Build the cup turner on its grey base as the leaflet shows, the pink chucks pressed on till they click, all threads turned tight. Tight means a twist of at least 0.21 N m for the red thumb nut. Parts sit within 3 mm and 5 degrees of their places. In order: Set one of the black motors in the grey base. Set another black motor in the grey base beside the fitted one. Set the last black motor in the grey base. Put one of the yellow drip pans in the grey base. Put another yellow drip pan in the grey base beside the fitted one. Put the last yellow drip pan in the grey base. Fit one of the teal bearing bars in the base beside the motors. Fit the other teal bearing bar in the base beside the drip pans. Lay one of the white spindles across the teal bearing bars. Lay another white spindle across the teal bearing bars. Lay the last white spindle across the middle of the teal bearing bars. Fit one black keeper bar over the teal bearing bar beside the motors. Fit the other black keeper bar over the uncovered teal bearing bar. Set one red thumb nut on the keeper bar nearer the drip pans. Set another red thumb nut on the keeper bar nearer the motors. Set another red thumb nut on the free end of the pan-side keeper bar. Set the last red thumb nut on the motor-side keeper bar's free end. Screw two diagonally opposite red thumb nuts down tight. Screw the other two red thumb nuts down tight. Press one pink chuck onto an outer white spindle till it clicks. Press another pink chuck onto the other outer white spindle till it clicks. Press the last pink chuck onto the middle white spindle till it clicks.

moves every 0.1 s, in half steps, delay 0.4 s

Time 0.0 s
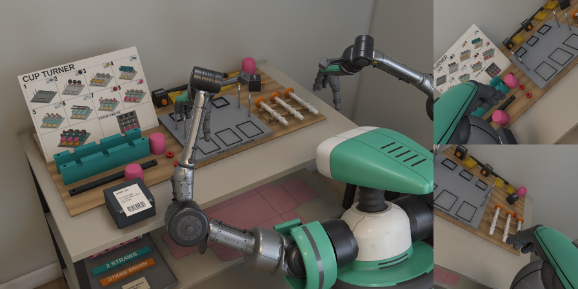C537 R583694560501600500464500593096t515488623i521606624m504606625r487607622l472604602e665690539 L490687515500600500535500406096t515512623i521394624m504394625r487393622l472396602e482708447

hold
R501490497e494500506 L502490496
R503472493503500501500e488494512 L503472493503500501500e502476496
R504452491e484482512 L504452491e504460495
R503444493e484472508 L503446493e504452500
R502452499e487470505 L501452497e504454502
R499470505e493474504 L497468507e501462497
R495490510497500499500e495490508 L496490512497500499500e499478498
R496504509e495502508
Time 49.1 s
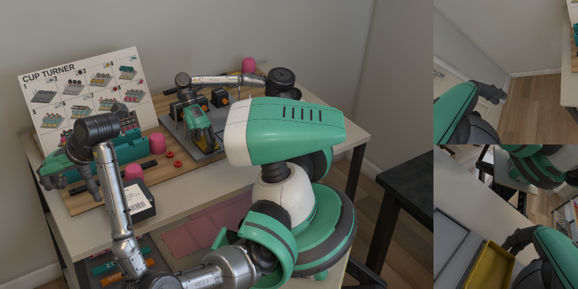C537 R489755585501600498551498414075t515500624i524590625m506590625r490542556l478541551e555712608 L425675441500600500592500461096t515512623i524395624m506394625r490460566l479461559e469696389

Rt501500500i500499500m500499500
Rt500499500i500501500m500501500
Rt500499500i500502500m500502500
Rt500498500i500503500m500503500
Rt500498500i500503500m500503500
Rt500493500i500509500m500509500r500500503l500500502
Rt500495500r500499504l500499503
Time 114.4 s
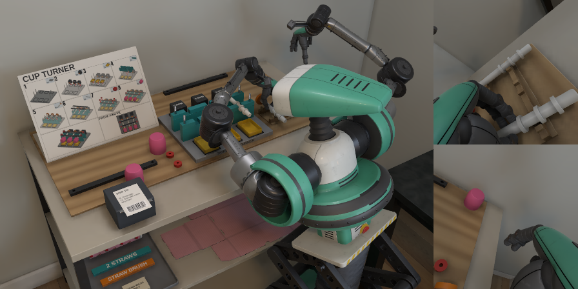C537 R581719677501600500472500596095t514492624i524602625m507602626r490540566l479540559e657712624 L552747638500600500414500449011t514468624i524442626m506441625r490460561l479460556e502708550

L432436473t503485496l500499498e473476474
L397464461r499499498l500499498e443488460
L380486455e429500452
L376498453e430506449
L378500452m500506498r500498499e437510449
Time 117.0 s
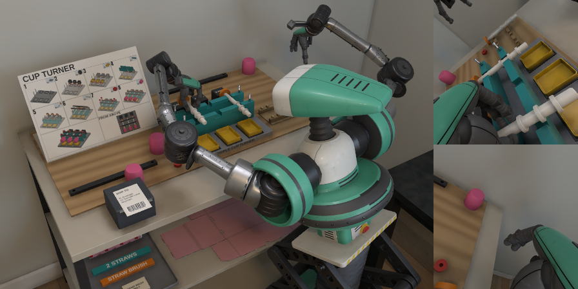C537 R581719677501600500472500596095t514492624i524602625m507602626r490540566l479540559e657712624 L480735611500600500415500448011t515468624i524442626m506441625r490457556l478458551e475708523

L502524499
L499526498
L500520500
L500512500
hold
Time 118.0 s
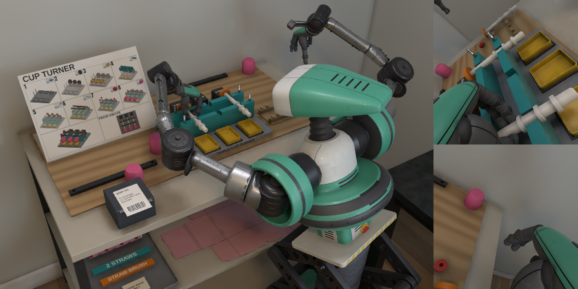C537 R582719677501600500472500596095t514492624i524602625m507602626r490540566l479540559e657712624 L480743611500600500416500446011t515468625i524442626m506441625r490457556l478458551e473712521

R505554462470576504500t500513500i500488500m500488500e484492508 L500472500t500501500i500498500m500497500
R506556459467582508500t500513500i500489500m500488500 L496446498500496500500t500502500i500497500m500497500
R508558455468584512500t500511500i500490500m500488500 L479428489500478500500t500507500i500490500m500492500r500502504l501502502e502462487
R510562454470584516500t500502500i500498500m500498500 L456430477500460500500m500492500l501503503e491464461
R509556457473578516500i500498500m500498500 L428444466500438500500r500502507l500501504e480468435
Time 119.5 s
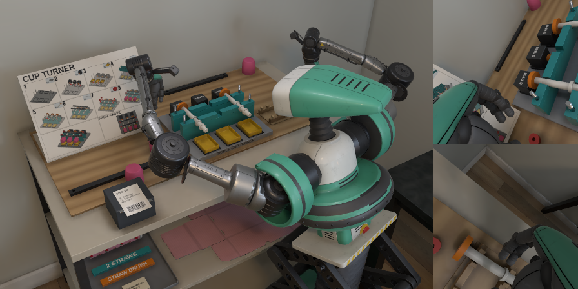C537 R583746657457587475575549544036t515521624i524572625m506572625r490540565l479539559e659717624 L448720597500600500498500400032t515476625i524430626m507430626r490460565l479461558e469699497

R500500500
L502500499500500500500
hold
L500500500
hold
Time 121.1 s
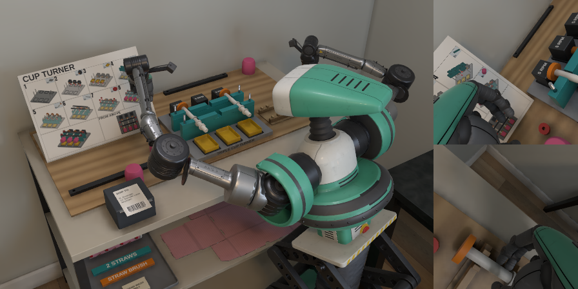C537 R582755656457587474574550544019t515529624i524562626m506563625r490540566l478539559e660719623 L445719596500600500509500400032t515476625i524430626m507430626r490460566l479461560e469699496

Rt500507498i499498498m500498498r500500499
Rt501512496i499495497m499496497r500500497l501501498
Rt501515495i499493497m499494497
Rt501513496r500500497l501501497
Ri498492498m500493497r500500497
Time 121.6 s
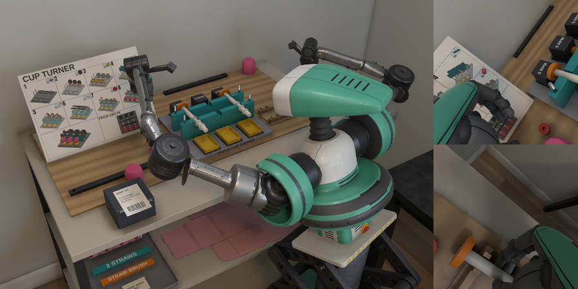C537 R582756656458587474575550544013t515531625i524559626m507559625r490540566l478539559e660719624 L445719596500600500509500400032t515476625i524430626m507430626r490460566l479461560e469699496

R502482499r500500497l500500498
R502452499r500500497l500500498
R500428500
R497416499r500501497l500501498
R491414496e478458506 Le500502500
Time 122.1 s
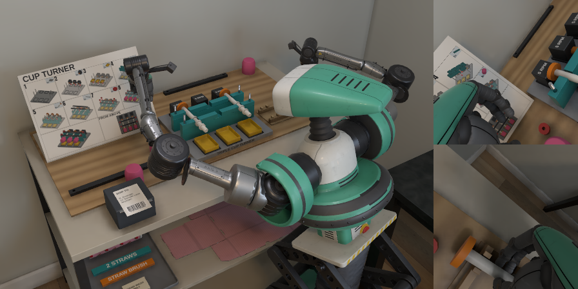C537 R582756656458587474575550544011t515533624i524558625m506559625r490540562l479540556e660719624 L445719596500600500510500400032t515476625i524430626m507430626r490460566l479461560e469699496

R468416486r500501498l500501498e466436506
R441424475e451424508
R410446463r500501498l500501498
R390464456
R381480453
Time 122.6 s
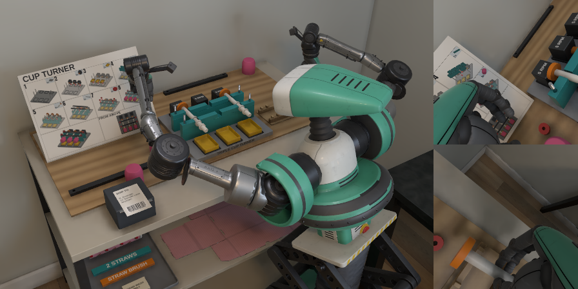C537 R580736655458587474575550544011t515533624i523558626m506558625r490541558l478541553e655710626 L445719596500600501509500400032t515476625i524430626m507430626r490460566l479461560e469699496

R378480452m499494498r499502499e404450506
R380480451e400452500
R381478450e395458493
R382478452e392466488
R381480453e385472480
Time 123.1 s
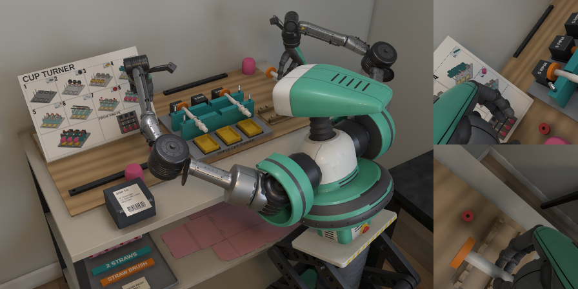C537 R557727646458587474575549544011t515533624i523558626m506558625r490542556l478542551e634696629 L445719596500600500510500400032t515476625i524430626m507430626r490460566l479461560e469699496

R381478453e386474470
R382480452
R382482452
R389494455
R417530466
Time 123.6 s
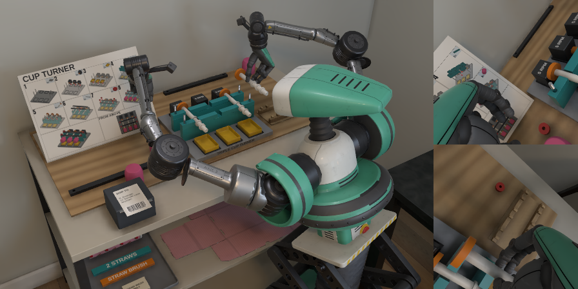C537 R526722634458587474575549544011t515533624i523558626m506558625r490543556l478542551e606687625 L445719596500600500510500400032t515476625i524430626m507430626r490460566l479461560e469699496

R449566481
R479578496
R496566500
R503538501
hold
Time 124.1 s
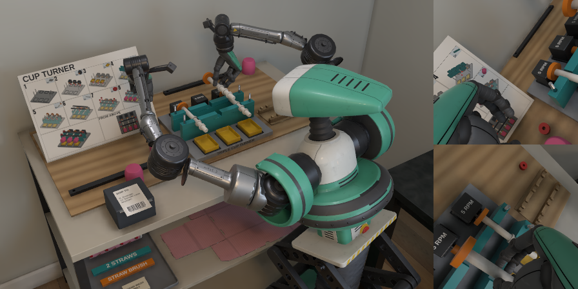C537 R500723623458587474575549544011t515533624i523558626m506558625r490543556l478542551e583688616 L444719596500600501510500400032t515476625i524430626m507430626r490460566l479461560e469699496

hold
hold
hold
hold
R500504500
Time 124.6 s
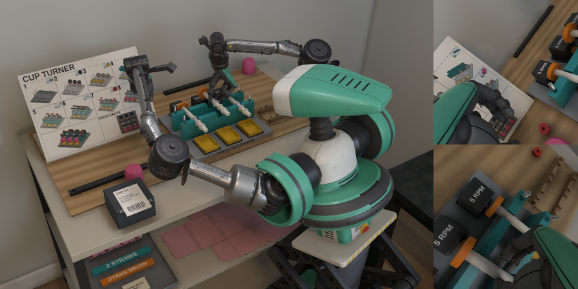C537 R499735623458587474575550544011t515533624i523558626m506558625r490543556l478542551e584692619 L445719596500600500509500400032t515476625i524430626m507430626r490460566l479461560e469699496

R500508500
R502512499
R502512499501500502500e505496501
R502512499
R502512499
R502518499
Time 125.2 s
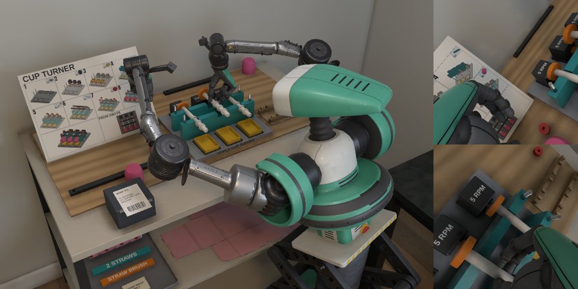C537 R499737623458587474575550544011t515533624i523558626m506558625r490543556l478542551e584692619 L445719596500600500510500400032t515476625i524430626m507430626r490460566l479461560e469699496

R500524500
R500524500
R500520500
hold
hold
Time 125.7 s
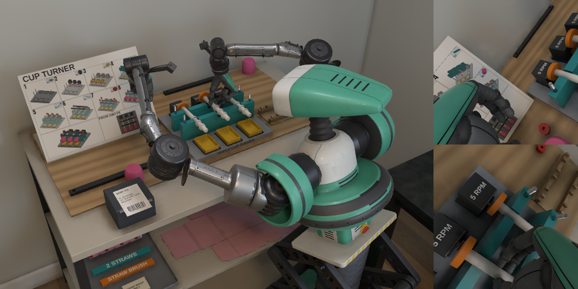C537 R499742623457587475574550544011t515533624i523558626m506558625r490543556l478542551e585693620 L445719596500600500510500400032t515476625i524430626m507430626r490460566l479461560e469699496

hold
R500500500t501510497i499494498m500495498
Rt500503499i500498499m500498499
Rt500499500i500501500m500501500
Rt500499500i500502500m500502500
Rt500499500i500502500m500502500
Rt500498500i500503500m500503500
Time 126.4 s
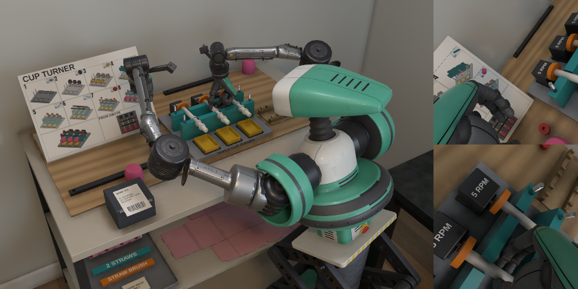C537 R499743623457587475574550544011t515532624i523558626m506558625r490543556l478542551e585694621 L445719596500600500509500400032t515476625i524430626m507430626r490460566l479461560e469699496

Rt500495500i500507500m500507500r500499501l500499501
Rt500493500i500509500m500509500r500499502
Rt500496500r500498506l501498505
Rr500499504l501499503
Rr501497504l501499506
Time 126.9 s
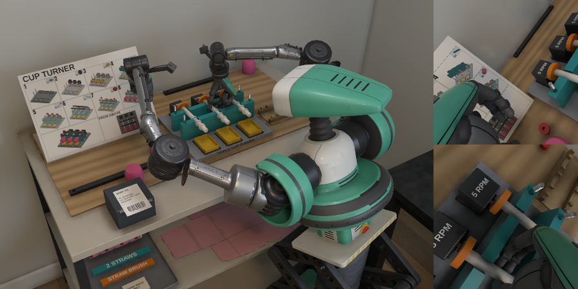C537 R499744623457587475574550544017t515529624i523562626m506562625r490543556l478542551e585694621 L445719596500600500509500400032t515476625i524430626m507430626r490460566l479461560e469699496

Rr500499505
Rl501499504
Rr500501503
R502494499l500500501
R502472499
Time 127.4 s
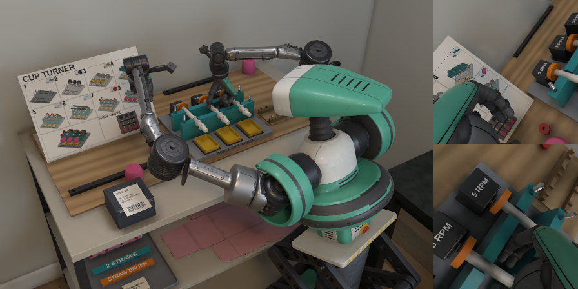C537 R499744623457587475574550544030t515524624i524570626m506570625r490540562l479539557e585694621 L445719596500600500509500400032t515476625i524430626m507430626r490460566l479461560e469699496

R506446494
R521424476
R536418455
R538428451
R533446462
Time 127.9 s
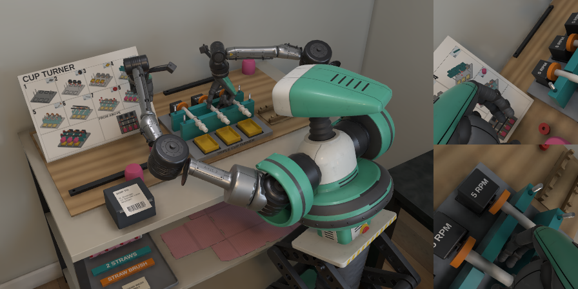C537 R499740623457587475574550544030t515524624i524570626m506570625r490540566l479539560e585692620 L445719596500600500510500400032t515476625i524430626m507430626r490460566l479461560e469699496

R519472477
hold
hold
hold
hold
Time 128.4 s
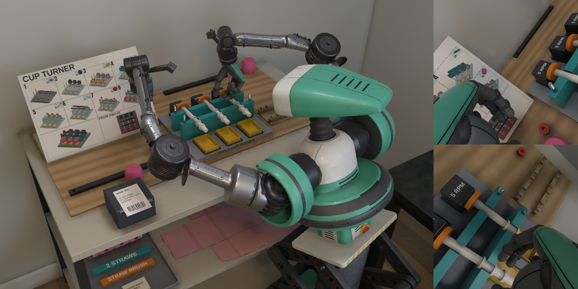C537 R506724614457587475574550544030t515524624i524570626m506570625r490540566l479539560e591685619 L445719596500600500509500400032t515476625i524430626m507430626r490460566l479461560e469699496

B500504505
B499514519
B498527538
B497539553
B497544560
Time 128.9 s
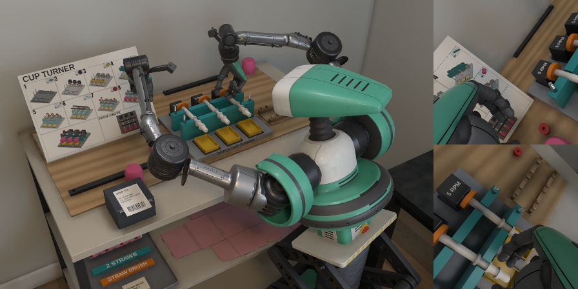C537 R506723613457587474574550544030t515524624i524570626m506570625r490540566l479539560e590685618 L444719595500600500510500400032t515476625i524430626m507430626r490460566l479461560e469699496

B497541556
B498530542
B499515522
hold
hold
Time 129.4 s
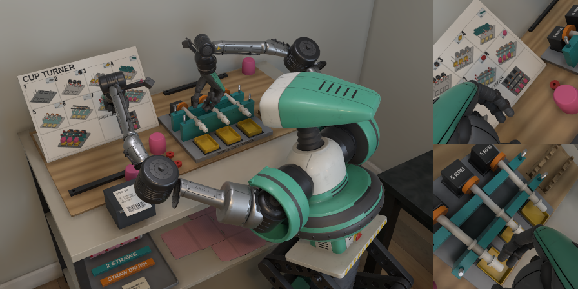C537 R477724582462587468566549557030t515524624i524570626m506570625r490540566l479539560e560685602 L419719554501600501527501404032t515476625i524430626m507430626r490460566l479461560e461699461

hold
hold
hold
R501498497
hold
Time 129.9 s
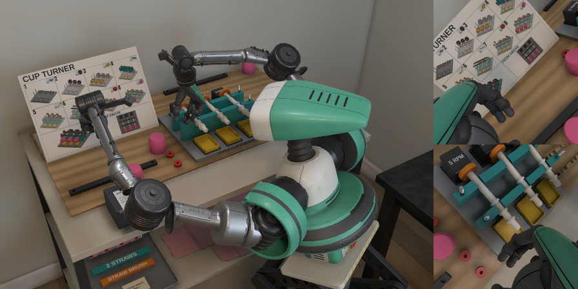C537 R473723577463586466564550559030t515524624i524570626m506570625r490540566l479539560e554685599 L416719547500600500530500405032t515476625i524430626m507430626r490460566l479461560e461699454

hold
hold
hold
R502482515502496499500t500495500i500504500m500504500
R504470535503490498500t500490500i500510500m500510500
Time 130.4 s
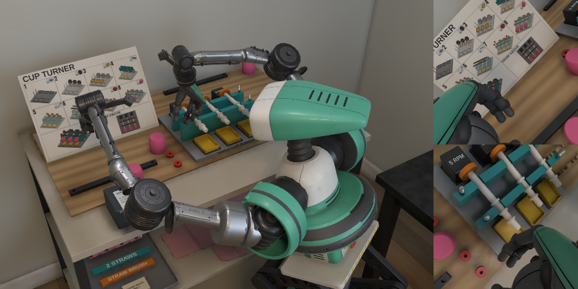C537 R472723576463587466563550559030t515524624i524570626m506570625r490540566l479539560e554685598 L416719546500600500530500405032t515476625i524430626m507430626r490460566l479461560e460699453

R509482569509478495500t500488500i500512500m500512500e516486500
R510506599513468495500e523494512
R513520618515464493500e521506523
R513524623515462493500i500501500e519516528
R515524622516462492500e515516526
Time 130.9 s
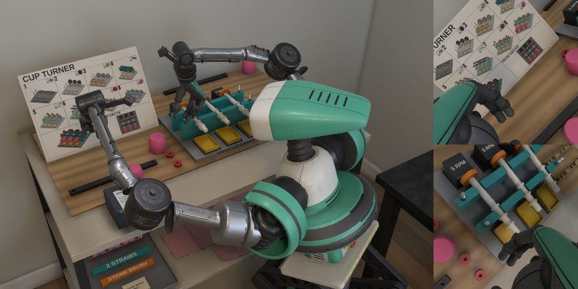C537 R473720583467588466560547565048t515515624i524579626m506579625r490540566l479539560e555684598 L415719546500600501530500405032t515476625i524430626m507430626r490460566l479461560e460699453

R514524620516462492500e516518523
R514522620516462492500
R512524621516462492500
R512524621517462494500
R514524620517462497500
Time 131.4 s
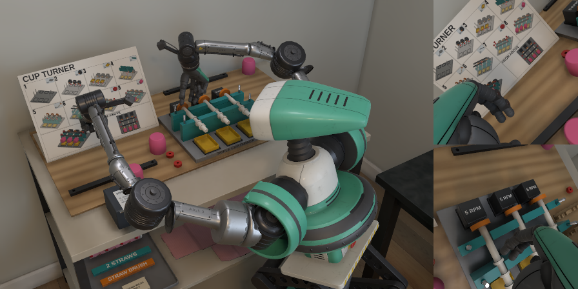C537 R477725613484594469537535586056t515511624i524582626m506583625r490540566l479539560e560687604 L415719546500600501530500405032t515476625i524430626m507430626r490460566l479461560e460699453

R516524621518462499500
R516522621518462503500
R514524620518462503500
R515524622519464505500
R514526620519462505500
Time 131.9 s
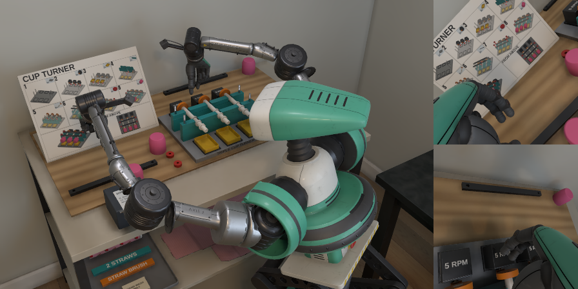C537 R481731640497597477511523597056t515511624i524582626m506583625r490540566l479539560e564693610 L415719546500600501530500405032t515476625i524430626m507430626r490460566l479461560e460699453

R516524621517462506500
R516524621517462506500
R515526619517464506500
R514534608516466504500
R510544594514470503500
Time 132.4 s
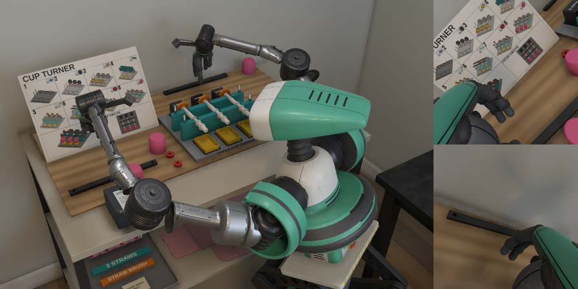C537 R485737671501600492478508597056t515511624i524582626m506583625r490540566l479539560e567700615 L415719546500600501530500405032t515476625i524430626m507430626r490460566l479461560e460699453

R507554561511480503500
R502560527
R500542507
hold
hold
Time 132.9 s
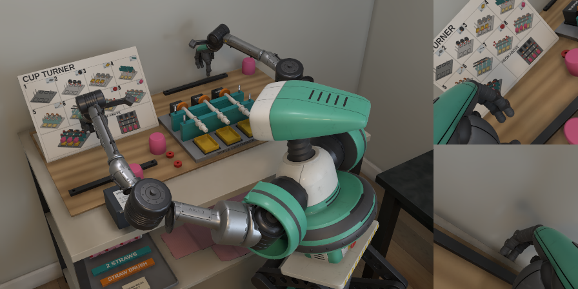C537 R489745698499600503451497587056t515511624i524582626m506583625r490540566l479539560e560711615 L415719546500600500530500405032t515476625i524430626m507430626r490460566l479461560e460699453

hold
R499500498
hold
hold
R500520500
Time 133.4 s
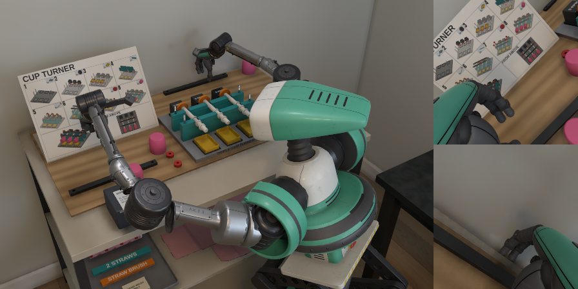C537 R489752700499600505449495586056t515511624i524582626m506583625r490540566l479539560e562713616 L415719546500600501530500405032t515476625i524430626m507430626r490460566l479461560e460699453

R500540500
R502544499
R502530496
R507514491
R511504487
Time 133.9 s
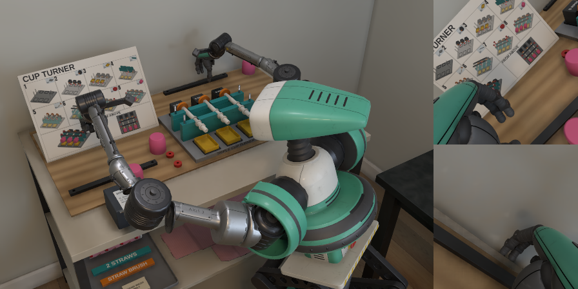C537 R489756700499600505449495586056t515511624i524582626m506583625r490540566l479539560e563715617 L415719545500600501530500405032t515476625i524430626m507430626r490460566l479461560e460699453

R510498482
R509498483
R503500493
R499498503
hold
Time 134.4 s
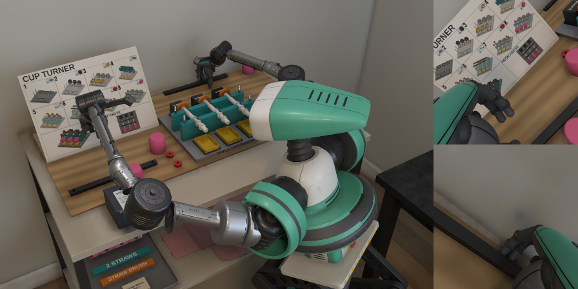C537 R490761698498600506449494586056t515511624i524583626m506583625r490540566l479539560e569715619 L415719546500600501530500405032t515476625i524430626m507430626r490460566l479461560e460699453

hold
R501500502
hold
hold
hold
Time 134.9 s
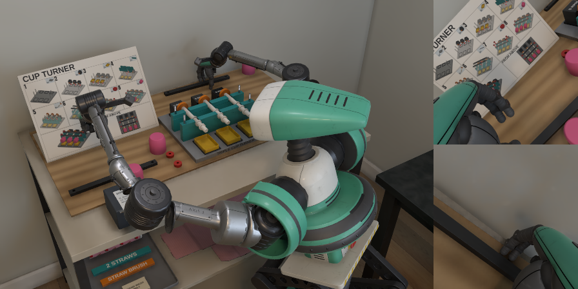C537 R491761697498600505449495586056t515511624i524583626m506583625r490540566l479539560e570715620 L415719546500600500530500405032t515476625i524430626m507430626r490460566l479461560e460699453

R498498501t500506500i500495500m500495500
R498500504501502502500
R496500505i500495500m500495500
R497502507500504500500t500504500i500495500m500495500
R497500507t500504500i500495500m500495500
R497502507i500494500m500495500
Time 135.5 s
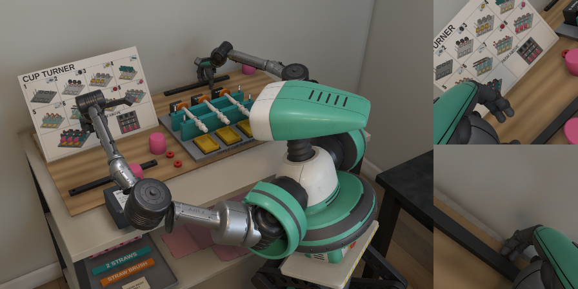C537 R490761698498600505449495586051t515514624i524580626m506580625r490540566l479539560e569715619 L415719546500600500530500405032t515476625i524430626m507430626r490460566l479461560e460699453

R496502505500502500500t500504500i500494500m500495500
R497502507500504500500t500504500i500494500m500495500
R495502508t501504500i500494500m501495500
R495504508500502500500t501505500i500494500m501495500
Ri500494500m500495500
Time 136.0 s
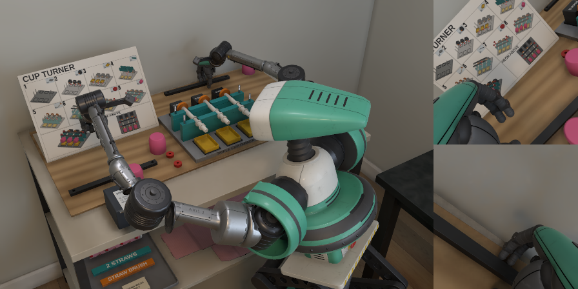C537 R489761699498600505451495587037t514519624i524571626m506572625r490540566l479539560e565716618 L416719546500600501530500405032t515476625i524430626m507430626r490460566l479461560e460699453

Rt500506500i500494500m500495500
Rt500506500i500494500m500495500
Rt500507500i500493500m500495500
Rt500507500i500493500m500495500
R499504503t500503499i500498499m500494500
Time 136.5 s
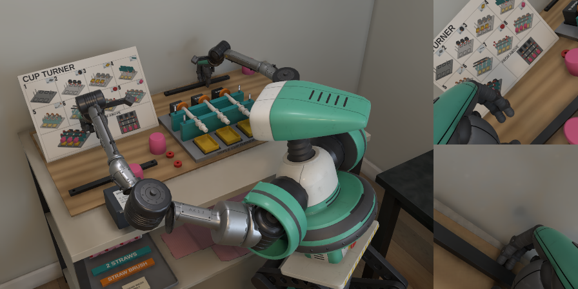C537 R489761700498600505453495588025t515523625i524562626m506564625r490540566l479539560e561717616 L416719545500600501530501405032t515476625i524430626m507430626r490460566l479461560e460699453

Rm500494500
Rt501508498i499494498m500499499
Rt501513498i499492499m499498498r500500499l500500498
R501488495t502518496i498491498m499496497r500500497l501500497
R505462481t502519496i498491497m499494497
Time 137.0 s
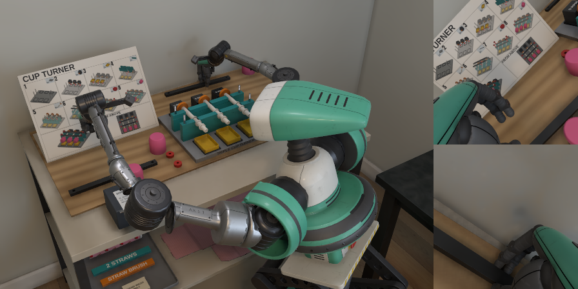C537 R489761700498600505453495588017t514525625i524557626m507556626r490540566l479539560e561717616 L416719545500600501530500405032t515476625i524430626m507430626r490460566l479461560e460699453

R508440455i498490496r500500497l501501497
R513434425500498500500r500500497
R518436401m500494497r500500497l500500498e592448513
R520436390r500500497l500500498e585454505 Le502496499
R520434385498498501500e576460499
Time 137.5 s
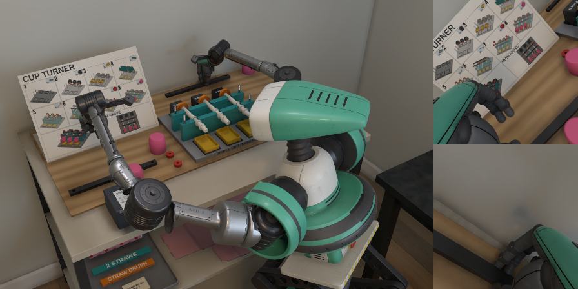C537 R489757698498600505453495588015t514527625i525556627m506557625r490540563l479539557e568712619 L415719546500600500530500405032t515476625i524430626m507430626r490460566l479461560e460699454

R521440383497496499500r500501497l500501498
R518432382497496499500
R521432380
R522432382496498498500r499501499l500501498
R521434383496496498500
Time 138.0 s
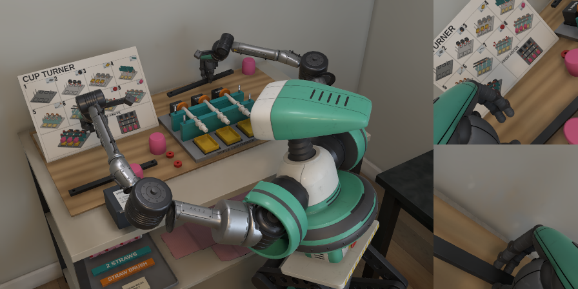C537 R493742673498600505452494587015t514526625i525555626m506557625r490540559l479540554e589702620 L416719545500600500530500405032t515476625i524430626m507430626r490460566l479461560e461699453

R518446394
R513478420t504518495r500501499
R509506453
R504514479
hold
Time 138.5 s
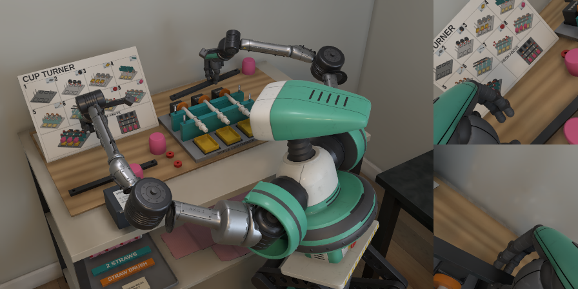C537 R498725644498600504450495586015t514526625i525555626m506557625r490542557l478542551e596697618 L415719546500600500530500405032t515476625i524430626m507430626r490460566l479461560e461699453

hold
hold
R500504500498500501500
R501508502498502504500
R501512502496504505500i497489496r500501500
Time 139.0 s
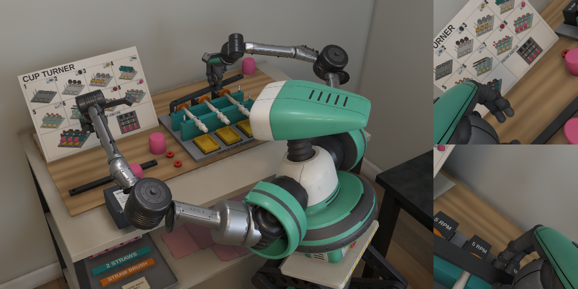C537 R500726635498600503450496586015t515527625i525556626m506557625r490542556l478542551e597697618 L415719546500600500530500405032t515476625i524430626m507430626r490460566l479461560e461699453

R503510501496504505500
R503510501496504505500
R503510501496504505500
hold
hold
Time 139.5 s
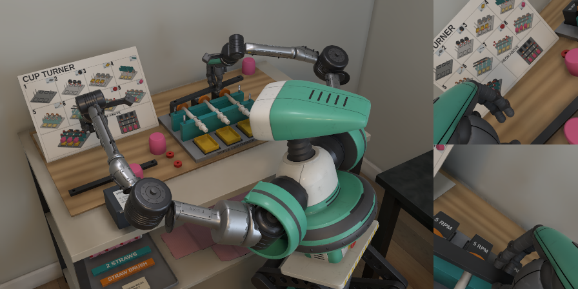C537 R500728635496600501451497587015t515526625i525556626m506557625r490543556l478542551e598698618 L415719546500600500530500405032t515476625i524430626m507430626r490460566l479461560e461699453

hold
R499502498
R501508497500502500500e501494497
R502512499
R500510500
hold
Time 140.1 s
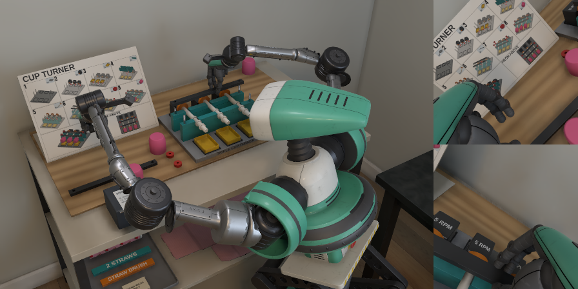C537 R500729635494600499453498588015t514526625i525556626m506557625r490543556l478542551e599699619 L415719546500600500530500405032t515476625i524430626m507430626r490460566l479461560e461699453

hold
R502498499
hold
hold
R500510500
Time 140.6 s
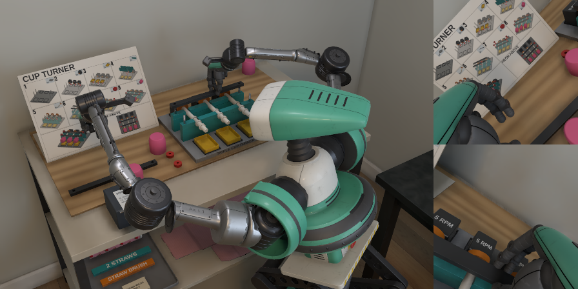C537 R500732635494600499454498589015t514526625i525556626m506557625r490543556l478542551e599699619 L415719546500600500530500405032t515476625i524430626m507430626r490460566l479461560e461699453

R500522500
R500526500
R502520499
R502512499
hold
hold
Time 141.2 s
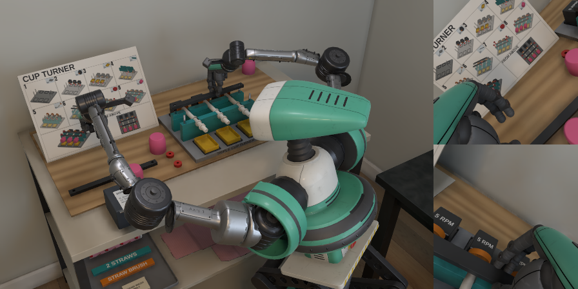C537 R500734635494600499454498589015t515526625i525556626m506557625r490543556l478542551e600700619 L415719546500600500530500405032t515476625i524430626m507430626r490460566l479461560e461699453

hold
R499504498
R500510500t504518496i496488496
R500510500
hold
hold
